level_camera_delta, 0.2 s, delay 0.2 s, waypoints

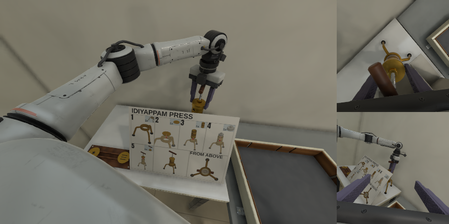R 399 185 -12, -50 15 85, 84 -17 52, 128. L 151 355 424, 0 100 0, 74 0 -67, 67. Base. Head 30 45. Camera 1363, 0 70 71, 100 0 0

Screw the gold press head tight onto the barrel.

R500500499500500500500 L498501499500512501490 B500500500
